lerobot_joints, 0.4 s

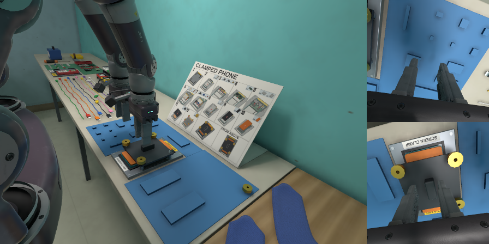R joints -35 24 30 90 1 35 36, 390 42 86, 0 1 -100, 4 100 1, 35. L joints 6 16 34 103 0 27 2, 403 224 80, 0 0 -100, -13 99 0, 36. Torso joints 680. Base. Camera 137 -439 421, 58 67 -46, 78 -62 8
{"right_j1.pos": -34.7, "right_j2.pos": 24.4, "right_j3.pos": 29.9, "right_j4.pos": 90.1, "right_j5.pos": 0.7, "right_j6.pos": 35.4, "right_j7.pos": 36.4, "right_grip.pos": 37, "left_j1.pos": 5.6, "left_j2.pos": 16.1, "left_j3.pos": 33.7, "left_j4.pos": 102.8, "left_j5.pos": -0.4, "left_j6.pos": 27.1, "left_j7.pos": 2.0, "left_grip.pos": 38, "t1.pos": 680.4, "forward.pos": 0.0, "left.pos": 0.0, "turn_left.pos": 0.0}

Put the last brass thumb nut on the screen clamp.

{"right_j1.pos": -20.6, "right_j2.pos": 25.5, "right_j3.pos": 29.3, "right_j4.pos": 88.7, "right_j5.pos": 0.0, "right_j6.pos": 36.6, "right_j7.pos": 17.4, "right_grip.pos": 37, "left_j1.pos": -1.8, "left_j2.pos": 13.5, "left_j3.pos": 34.9, "left_j4.pos": 106.2, "left_j5.pos": 0.2, "left_j6.pos": 25.4, "left_j7.pos": 44.7, "left_grip.pos": 38, "t1.pos": 680.4, "forward.pos": -0.1, "left.pos": 0.2, "turn_left.pos": 0.0}
